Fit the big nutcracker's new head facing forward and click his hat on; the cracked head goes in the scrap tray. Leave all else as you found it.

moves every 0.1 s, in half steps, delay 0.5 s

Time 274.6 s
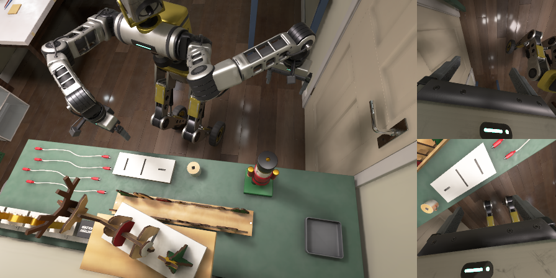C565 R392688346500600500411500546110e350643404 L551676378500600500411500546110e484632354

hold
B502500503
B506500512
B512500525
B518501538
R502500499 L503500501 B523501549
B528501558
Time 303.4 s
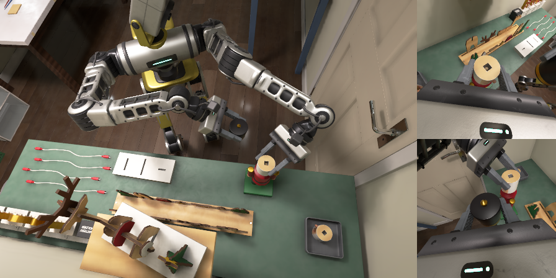C565 R510664330580555478474500403056e394641340 L524676304432560457446500584050e506636374

hold
L500502500500500500522
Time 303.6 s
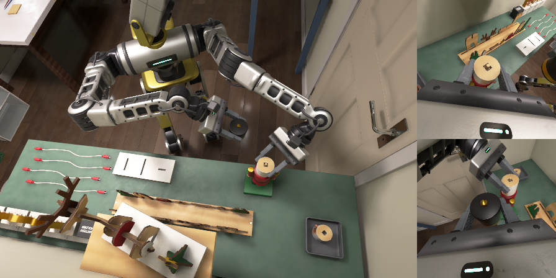C565 R510664330580555478474500403056e394641340 L524679304432560457446500584050e506638373

hold
hold
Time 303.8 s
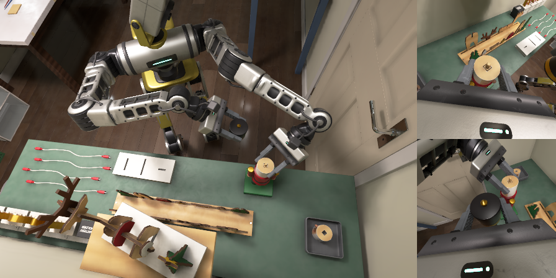C565 R510664330580555478474500403056e394641340 L524680304432560457446500584050e506638373

hold
L503496501
L506494504
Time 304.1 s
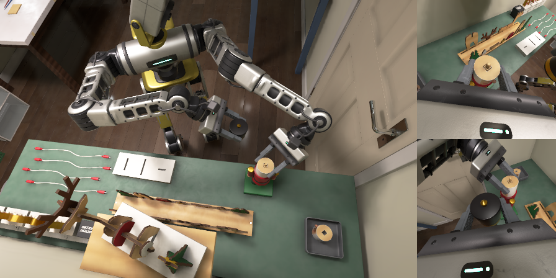C565 R510664330580555478474500403056e394641340 L524680304432560457446500584055e506638373

L517484513
L533472522
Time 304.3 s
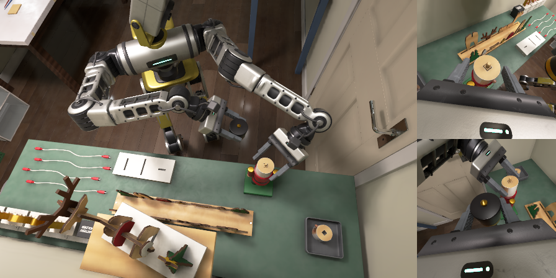C565 R510664330580555478474500403056e394641340 L524680304432560457446500584072e506638373

L550464533501498497500
L564468543506494494500
R503498497 L571482551510488486500
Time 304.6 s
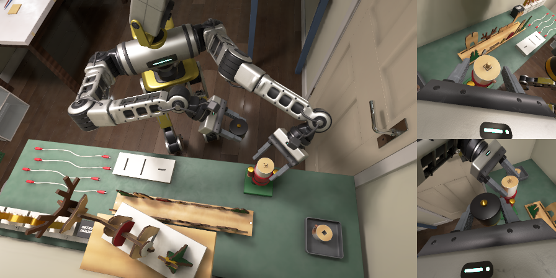C565 R510664330580555478474500403056e394641340 L525680304432560457446500584072e506638373

R509494488499500498500 L576500558516484479500
R525484470499498496500 L565510551516484479500
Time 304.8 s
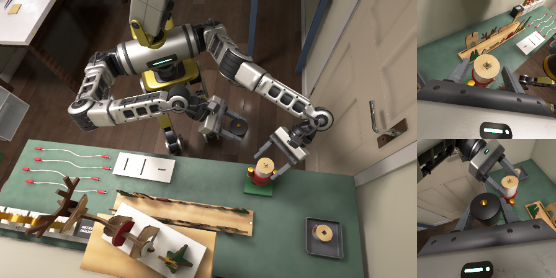C565 R510664330581555478474500403056e394641340 L527678305432560457446500584072e509637374

R545472443498498494500 L545510535512490485500
R558468426499498492500 L523508517505496492500
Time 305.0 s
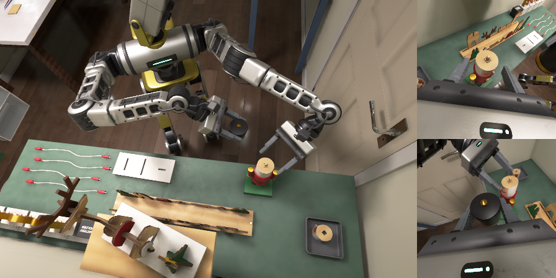C565 R510664330581555478474500403056e394641340 L533674309434561456445500584072e512635376

R564472417497496491500 L508504505503498497500
R559488421497496491500
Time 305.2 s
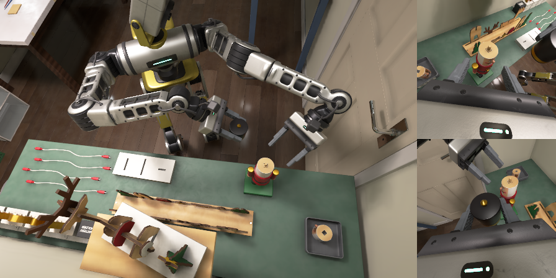C565 R510664330581555478474500403056e394641340 L541673315440567456441500581072e513633378

R550508431497498492500
R534520452498498494500
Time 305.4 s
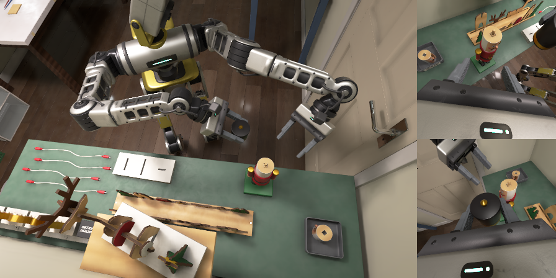C565 R514661326582554479475500403056e399643340 L547674320447573457437500577072e513632378

R515520477
R504512494
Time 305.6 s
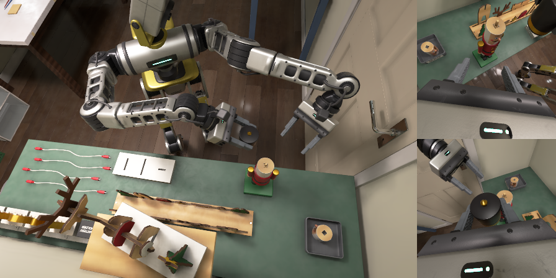C565 R520658317583551480476500403056e408647342 L549674322450575457436500577072e513632378

hold
hold
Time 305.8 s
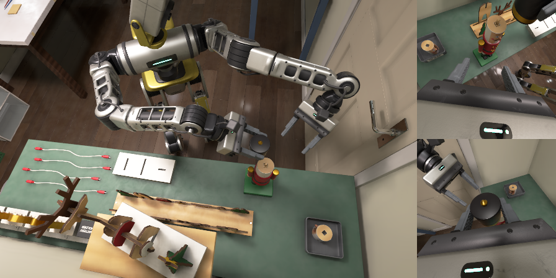C565 R526657309585549481478500403056e416650345 L549674322450575458435500576072e513632378

hold
hold
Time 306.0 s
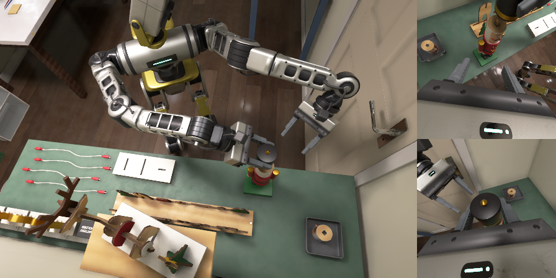C565 R530660305586547481479500402056e420653347 L549674322450575458435500576072e513632378

R499504498
R499508498
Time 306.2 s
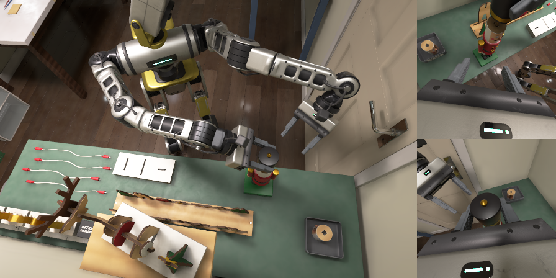C565 R530661305586547481478500402056e420653347 L549674322450575458436500576072e513632378

R501516497
R502522499
R500524500
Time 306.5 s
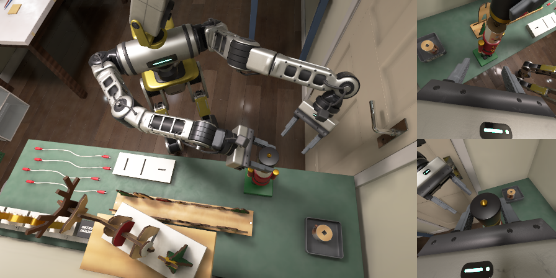C565 R530661305586547481478500402056e420653347 L549674322450575458436500576072e513632378

R499522498
R500522500
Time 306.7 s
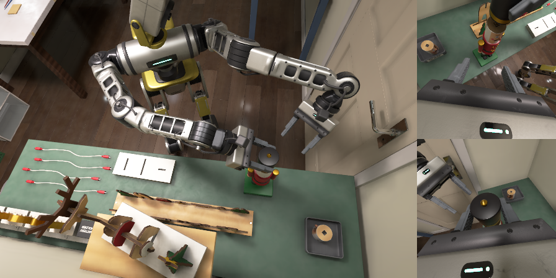C565 R530662304586547481478500402056e420653346 L549674322450575458436500576072e513632378

R500522500e494504496
R500516500
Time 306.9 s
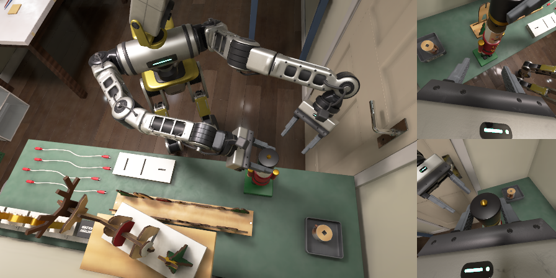C565 R530664304586547481478500402056e420655346 L549674322450575458436500576072e513632378

R500516500
hold
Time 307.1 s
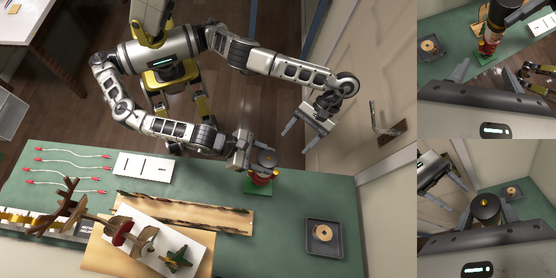C565 R530666304586547481478500402056e419656346 L549674322450575458436500576072e513632378

hold
R500510500
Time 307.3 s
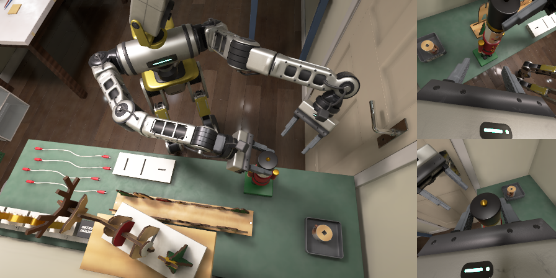C565 R530668304586546481478500402056e418657345 L549674322450575458436500576072e513632378

R500506500
R500504500
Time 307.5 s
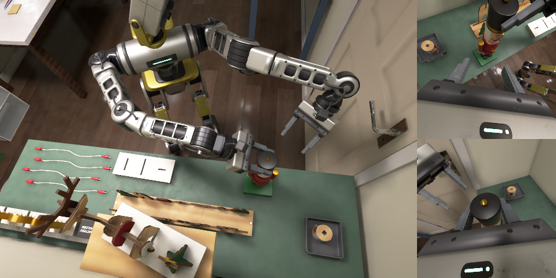C565 R530668304587546481478500402056e418657345 L549674322450575458436500576072e513632378

R500500500
R500498500501500502500
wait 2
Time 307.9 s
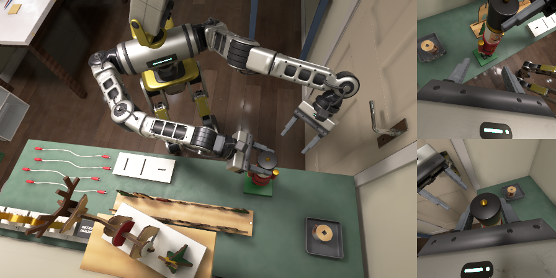C565 R530668304587546481478500402056e418657345 L549674322450575458436500576072e513632378

hold
R500498500500500500524
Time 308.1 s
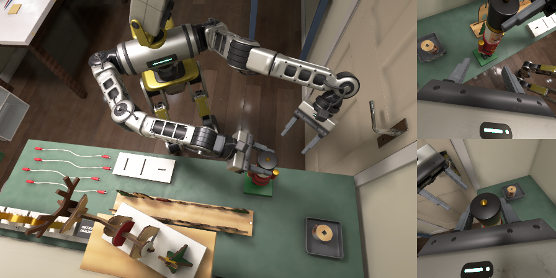C565 R530668304586546481478500402056e418657345 L549674322450575458436500576072e513632378

hold
hold
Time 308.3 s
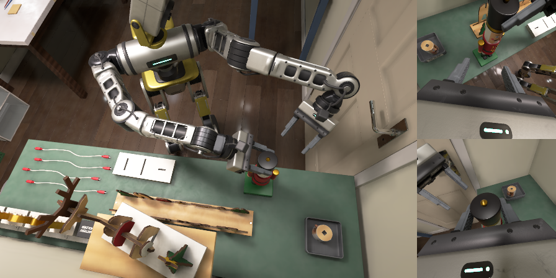C565 R530668304586547481478500402056e419656345 L549674322450575458436500576072e513632378

hold
hold
R494498502
